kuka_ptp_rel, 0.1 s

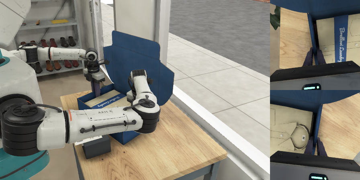R joints 77 21 -85 72 -105 84 51, 568 -118 851, 9 0 -100, 0 -100 0, 16. L joints 78 34 -85 71 -99 84 36, 569 239 851, 2 0 -100, 0 -100 0, 16. Torso joints 368. Base. Camera -54 -691 1513, 62 61 -49, 70 -71 0

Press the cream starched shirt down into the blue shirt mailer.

R: PTP_REL {A1 0.16, A2 0.07, A3 0.07, A4 0.09, A5 0.10, A6 0.17, A7 -0.01}
R: GRIP(16.3)
L: PTP_REL {A1 0.15, A2 0.03, A3 0.06, A4 -0.03, A5 0.08, A6 0.15, A7 -0.08}
L: GRIP(24.3)
